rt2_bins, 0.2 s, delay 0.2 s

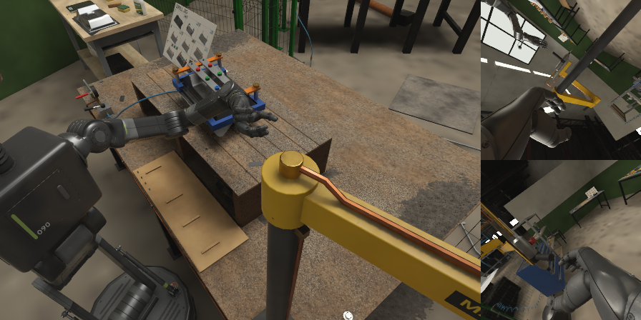R 477 -268 559, 74 60 -30, 63 -78 0, 66, tips 15 6 124, 21 87 126, 4 88 125, -12 88 122, -28 90 109. L 503 419 556, 96 -13 25, 13 99 0, 35, tips 15 -22 125, 24 -72 126, 6 -72 126, -10 -40 66, -22 -39 60. Base. Camera 747 -170 1090, -34 60 -73, 89 45 -5

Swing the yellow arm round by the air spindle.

0 127 128 128 128 128 128 80 128 128 128 128 128 128 128 128 128 128 128 128 128 128 128 127 128 128 128 128 128 162 128 128 128 128 128 128 128 128 128 128 128 128 128 128 128 140 119 126
